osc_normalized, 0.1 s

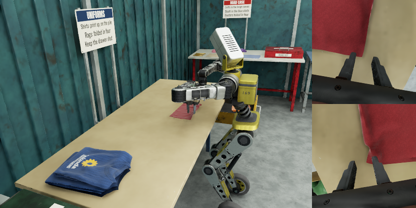R 287 -157 883, 1 10 -100, 100 1 1, 34. L 294 108 882, 1 -9 -100, -100 0 -1, 34. Base. Camera -182 1711 1620, 40 -84 -37, -91 -41 -5

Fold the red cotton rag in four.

[0.025, -0.006, 0.031, 0.003, -0.004, -0.006, 0.35, 0.021, 0.010, 0.031, -0.004, -0.008, 0.000, 0.35, 0.000, 0.000, 0.000]
